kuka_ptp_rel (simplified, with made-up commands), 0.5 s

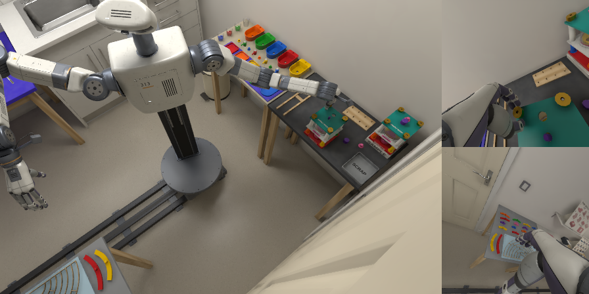R joints 41 123 -40 119 109 -46 8, 391 -487 404, 0 0 -100, 100 0 0, 96, tips 15 -12 123, 21 106 124, 4 106 125, -13 107 122, -28 104 102. L joints -5 45 43 87 -1 -108 78, 263 748 166, 1 1 -100, 57 -82 0, 28, tips 15 -25 124, 23 -68 126, 6 -68 125, -10 -41 66, -21 -39 60. Torso joints 788. Base. Camera 891 60 1276, -46 9 -88, 30 95 -6

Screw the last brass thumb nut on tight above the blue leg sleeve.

L: PTP_REL {A1 1.39, A2 0.01, A3 -0.66, A4 -1.01, A5 -1.36, A6 -1.34, A7 1.83}
L: GRIP(19.9)
L: SET_thumb({thumb_x 0.0, thumb_y 0.3, thumb_z 0.2})
L: SET_index({index_x 0.1, index_y 1.0, index_z 0.1})
L: SET_middle({middle_x 0.0, middle_y 5.8, middle_z 0.0})
